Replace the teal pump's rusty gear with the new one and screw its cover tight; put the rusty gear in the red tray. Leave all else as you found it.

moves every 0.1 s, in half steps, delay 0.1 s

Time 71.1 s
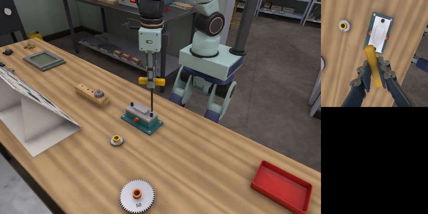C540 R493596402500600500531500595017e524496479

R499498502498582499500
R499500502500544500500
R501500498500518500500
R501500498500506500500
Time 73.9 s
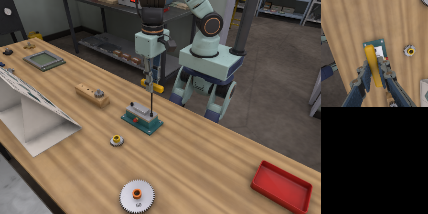C540 R494600402499600500464499407017e496511488

R499504502500382497500
R500504500501382498500
R502504501501382498500e455550505
R500504500501380498500
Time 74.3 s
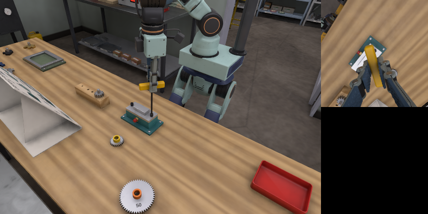C540 R494600403499600500550501413017e487519490

R499504502500382497500
R500504500500384497500e463550502
R500504500498402499500
R500502500500428500500
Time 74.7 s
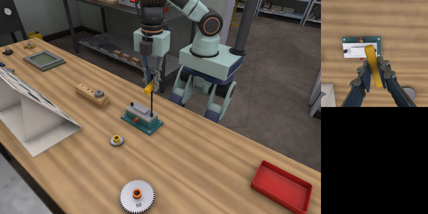C540 R493600403499600500597500477017e481529490

R500496500501464498500
R500486500501500498500
R503482500498538499500e510486503
R503484500500566500500e516476505
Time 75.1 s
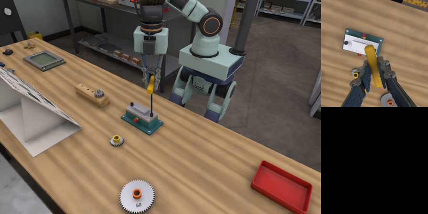C540 R493598403500600500599500486017e480529490

R500488500500588500500e525464504
R500490500501600498500e530458503
R500492500500604500500e532458502
R500494500500606500500
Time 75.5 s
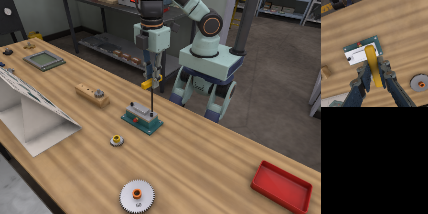C540 R494596403500600500567500426017e485522490

R500496500500606500500
R500498500500606500500
R500498500500608500500e539464495
R500498500501606498500
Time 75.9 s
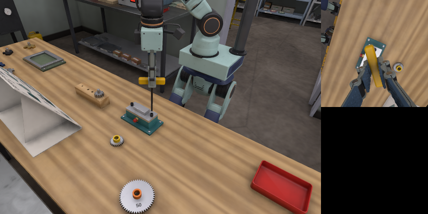C540 R494595403500600500493500400017e494513490

R498500499501608498500
R500500497500608500500
R500498500500608500500e540472491
R500498500500606500500
